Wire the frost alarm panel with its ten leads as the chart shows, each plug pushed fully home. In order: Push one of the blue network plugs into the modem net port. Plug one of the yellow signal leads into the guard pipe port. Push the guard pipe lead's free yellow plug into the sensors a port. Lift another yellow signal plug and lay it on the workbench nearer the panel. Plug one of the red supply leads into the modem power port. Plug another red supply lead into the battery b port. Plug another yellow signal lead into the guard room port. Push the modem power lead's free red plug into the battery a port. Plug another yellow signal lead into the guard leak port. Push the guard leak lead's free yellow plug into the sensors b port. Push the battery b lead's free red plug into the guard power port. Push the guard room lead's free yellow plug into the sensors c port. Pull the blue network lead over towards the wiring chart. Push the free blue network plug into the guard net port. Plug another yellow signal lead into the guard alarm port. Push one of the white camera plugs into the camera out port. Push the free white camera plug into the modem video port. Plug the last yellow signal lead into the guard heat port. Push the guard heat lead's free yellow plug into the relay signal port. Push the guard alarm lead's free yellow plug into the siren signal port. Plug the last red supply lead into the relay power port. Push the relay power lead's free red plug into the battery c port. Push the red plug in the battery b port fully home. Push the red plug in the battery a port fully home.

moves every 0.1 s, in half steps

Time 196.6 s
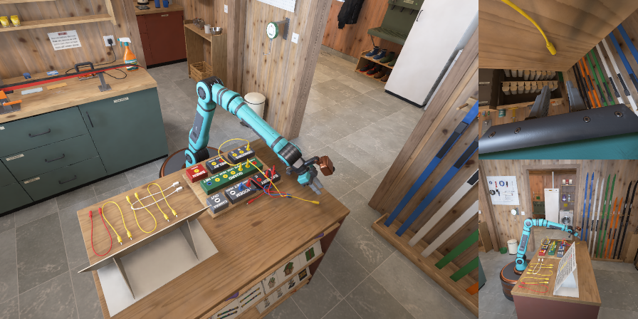C542 R603721442569566471539500592033

R496518499500502498500
hold
R496504501
hold
R498498502
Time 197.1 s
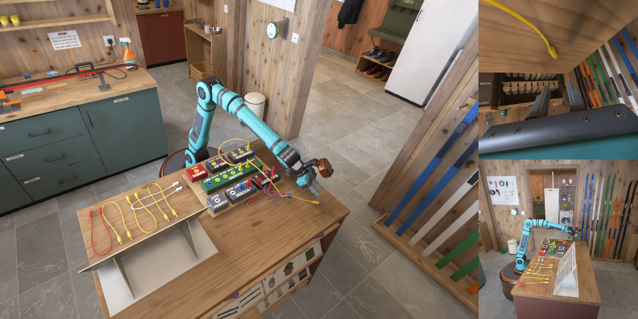C542 R602723442569565470539500592033

hold
hold
hold
R498508500
R498522500
R500546502500502500500
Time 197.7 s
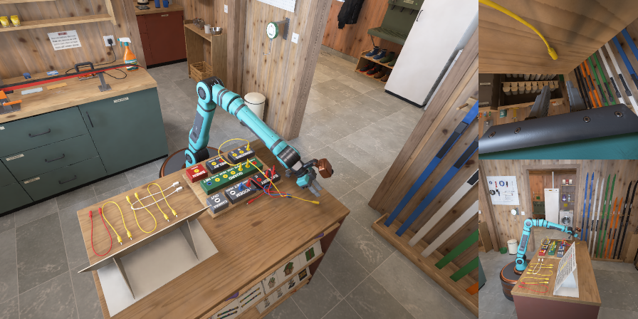C542 R603724442569565470539500592033

R502564502
R502574502
R500572500
R498558500
R498540502
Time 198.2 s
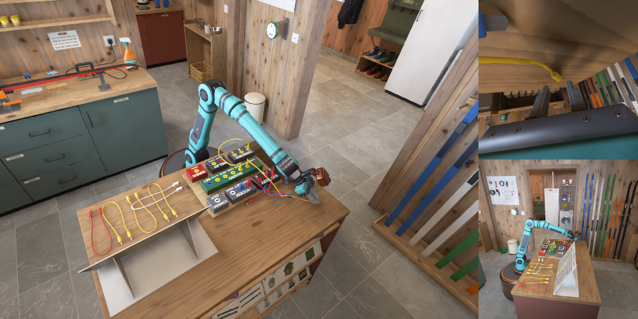C542 R603738442569566470540500592033

R498524502
R498512502
hold
hold
hold
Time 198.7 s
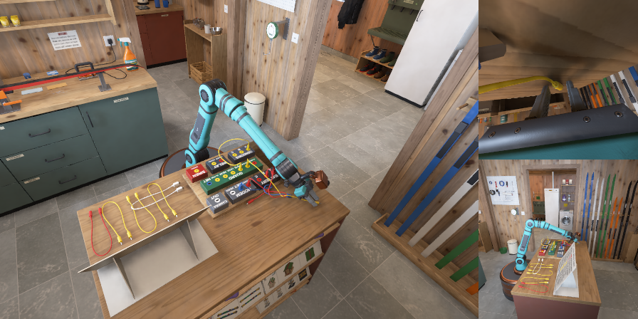C542 R603742442569566470540500592033

R498498500500500500467
hold
hold
hold
R498490502
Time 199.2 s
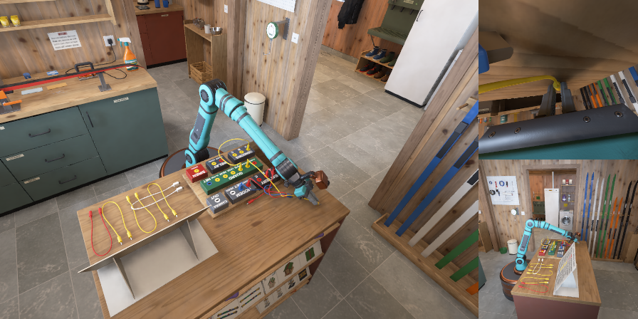C542 R603742442569566470540500592012

R498482502
R496464503
R496446501
R496438501
R498444500
